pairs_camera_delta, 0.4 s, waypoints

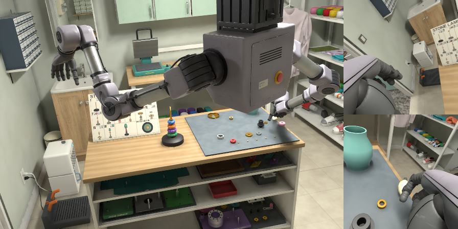R 602 25 1877, -25 79 56, 60 -33 73, 30, tips 16 15 108, 24 78 110, 5 44 74, -11 40 66, -27 38 59. L -425 -147 1311, 8 91 41, 64 27 -72, 96, tips 15 12 123, 26 -105 124, 5 -106 125, -16 -106 122, -40 -102 103. Base. Camera 901, -8 -91 -41

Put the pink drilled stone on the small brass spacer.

R: position x=+93 y=+3 z=+7 rotation rx=+1.3 ry=+15.0 rz=+7.0 grip=+1 thumb thumb_x=+0 thumb_y=+0 thumb_z=+0 index index_x=+0 index_y=+0 index_z=+0 middle middle_x=+0 middle_y=+0 middle_z=-1 ring ring_x=+0 ring_y=+0 ring_z=+0 little little_x=+0 little_y=+0 little_z=-1 | L: position x=+0 y=+0 z=+0 rotation rx=+0.0 ry=-0.1 rz=+0.0 | base forward=+0 left=+0 turn_left=+0.0
